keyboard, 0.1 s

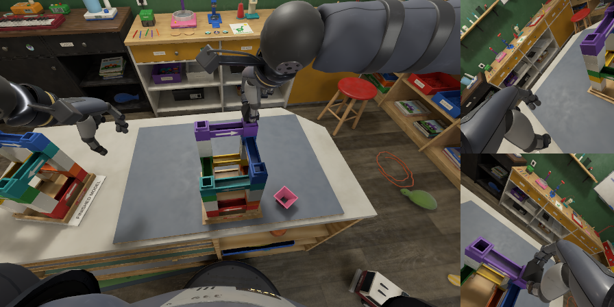R 48 294 348, 1 100 0, -12 0 99, 30, tips 15 23 124, 24 68 126, 6 69 125, -10 42 56, -22 41 51. L -282 338 299, 0 100 0, -25 0 -97, 56, tips 15 -11 125, 24 -83 126, 6 -82 125, -10 -40 66, -22 -39 59. Base. Head 4 53. Camera 610, 0 80 60, 100 0 0

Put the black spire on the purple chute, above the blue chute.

R> d1 f4 x14
